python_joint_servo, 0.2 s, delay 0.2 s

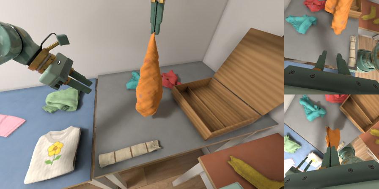R joints 140 24 -106 72 -100 128 34, 524 -150 399, -1 3 -100, -53 -85 -2, 1. L joints 96 43 -73 99 136 -88 -9, 514 94 235, -1 -60 -80, -100 1 1, 31. Torso joints 266. Base. Head -14 46. Camera 175 -20 502, 68 -17 -72, -25 -97 0
right.servo_j([2.450, 0.418, -1.842, 1.261, -1.746, 2.227, 0.594])
right.gripper.move(0.001)
left.servo_j([1.675, 0.745, -1.276, 1.730, 2.367, -1.535, -0.160])
left.gripper.move(0.031)
torso.move(0.266)
base.move(0.000, 0.000, 0.000)
head.move(-0.251, 0.798)

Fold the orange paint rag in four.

right.servo_j([2.471, 0.409, -1.865, 1.278, -1.747, 2.217, 0.309])
left.servo_j([1.608, 0.744, -1.246, 1.744, 2.325, -1.450, -0.207])
head.move(-0.248, 0.799)
